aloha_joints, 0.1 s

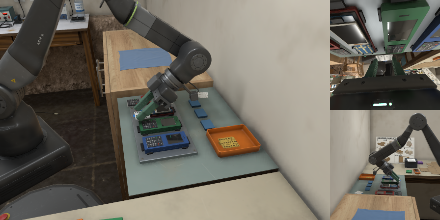R joints 35 47 77 -2 102 -2, 339 -283 54, -61 39 -69, -54 -84 0, 41. Torso joints 322. Camera -47 -774 469, 59 59 -55, 70 -71 -1
[0.610, 0.822, 1.348, -0.030, 1.785, -0.031, 0.38, 0.322]

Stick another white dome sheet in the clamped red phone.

[0.543, 0.847, 1.307, 0.027, 1.808, 0.026, 0.35, 0.322]
